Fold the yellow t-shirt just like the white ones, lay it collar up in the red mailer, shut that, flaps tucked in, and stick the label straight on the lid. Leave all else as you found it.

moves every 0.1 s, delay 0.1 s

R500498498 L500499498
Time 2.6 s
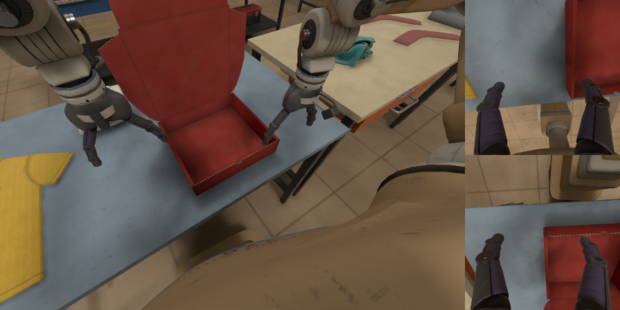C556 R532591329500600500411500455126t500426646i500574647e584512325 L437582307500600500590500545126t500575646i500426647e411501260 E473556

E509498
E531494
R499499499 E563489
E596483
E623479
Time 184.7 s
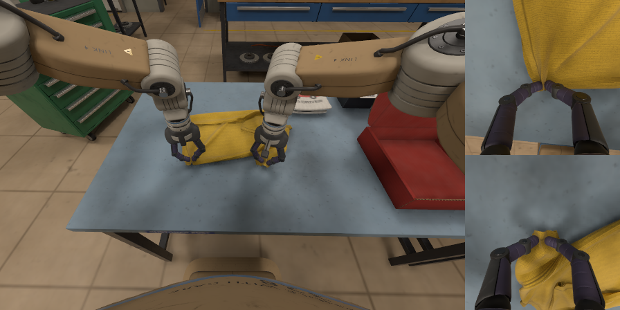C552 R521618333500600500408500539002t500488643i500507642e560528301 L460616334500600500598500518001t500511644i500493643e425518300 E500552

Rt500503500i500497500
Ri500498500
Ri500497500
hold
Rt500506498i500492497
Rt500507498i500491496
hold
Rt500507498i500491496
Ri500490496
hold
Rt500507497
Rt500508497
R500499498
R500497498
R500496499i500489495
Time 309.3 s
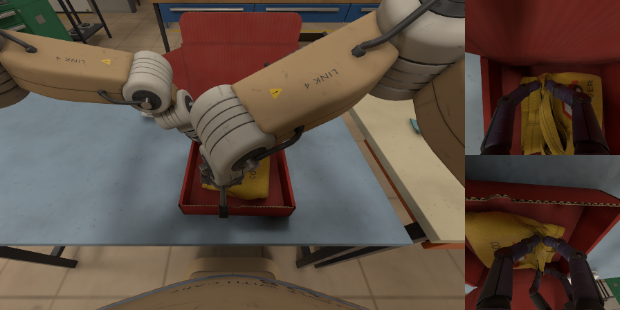C552 R486607307488593534401488498010t500486646i500513646e539516294 L483608344529586542596471494012t500515646i500486647e415524301 E500552

Ri500501501
Rt500498500i500502500 Lt500502500i500498500
Li500498500
hold
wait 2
R499499499500500501500 L500499499500500502500
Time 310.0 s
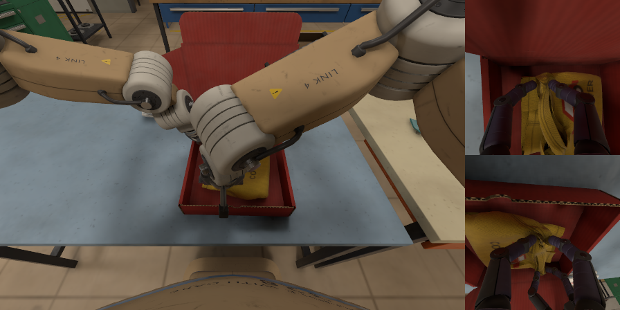C552 R486607307488593534401488498019t500482646i500518646e539516294 L483608344529586542596471494018t500518646i500483647e415524301 E500552

R498500499500500502500 L499499499500499504500
R497500499500499503500 L498499498500499505500
R496500499500499504500 L498499498500499506500
R495500500500499504500 L498499498500498507500
R495500500500499504500 L498499498500498508500
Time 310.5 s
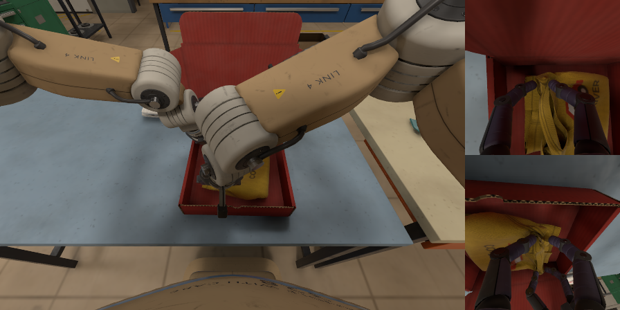C552 R483608307482593533402482496020t500482646i500518646e540518295 L481608344518589542598482497019t500518646i500483647e421522301 E500552

R494500500500500505500 L497499499500498508500
R495499500500500505500 L497500499500499508500
R495500499500499504500 L497500498500499507500
R495500499501499503500 L498499498500498506500
R496500499501499503500 L498498499500498505500
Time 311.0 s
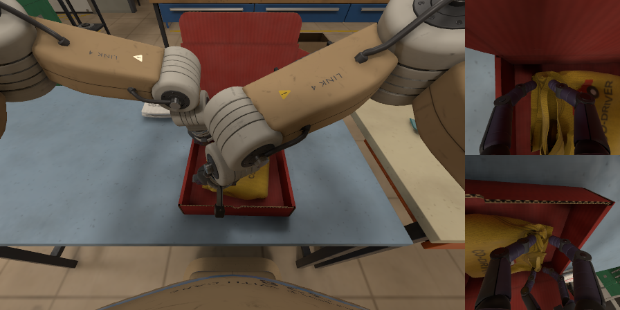C552 R480608308476591534403476495020t500482646i500518646e542520296 L479609344506591542600493499019t500518646i500483647e429520300 E500552

R497499499500500503500 L498499499500499505500
hold
hold
R500499499 L500498498
hold
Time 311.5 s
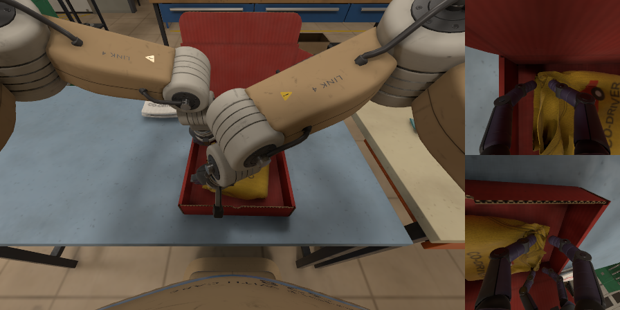C552 R479609308473590534404473495020t500482646i500518646e543520297 L478609344502591542600498500019t500518646i500483647e432520300 E500552

hold
R497492499500499502500 L500498499
R494486499500499503500 L499497499501500501500
R497482499 L499497499
R502480499500500499500 L498497499500500502500
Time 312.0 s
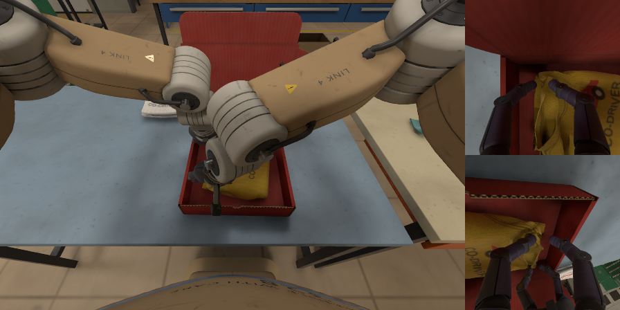C552 R477604308471590533405471495020t500482646i500518646e544518296 L478608344501590543600498500019t500518646i500483647e432520300 E500552

R509478499500500498500 L498496499
R514476500500501498500 L498496498500499502500
R519476501500501497500 L498496498500499502500
R522478500500500497500 L499496498
R522483500500500497500 L499496498500500502500
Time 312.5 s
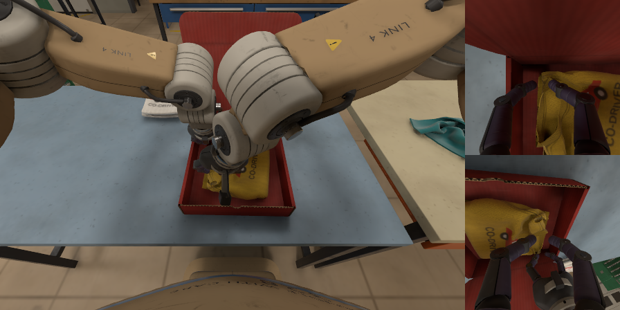C552 R486591308475591534403475495020t500482646i500518646e551509295 L477607343498591542600502501019t500518646i500483647e433518299 E500552

R523488501501501497500e517488497 L498495498
R524490501 L498495498500499502500
R525491500501500499500 L498494498
R527491501501500499500 L499494498
R529492502502501498500 L498495498
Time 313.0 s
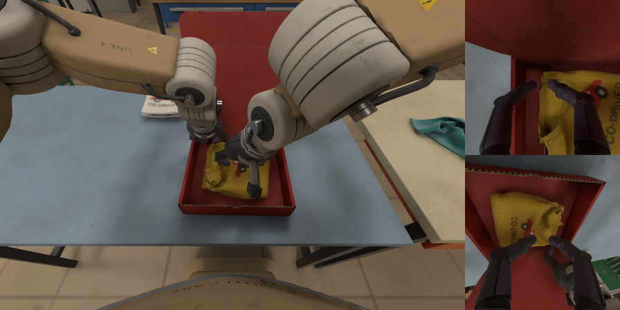C552 R500586309478591536403478495020t500482646i500518646e563504294 L476604343496591542600504502019t500518646i500483647e434517299 E500552

R530492502 L498495497
R530493502501500498500 L498494497
R530493502501500498500 L498494497499500501500
R531494502501501499500e530497493 L498494497
R532495503501501499500 L499494497500500500500
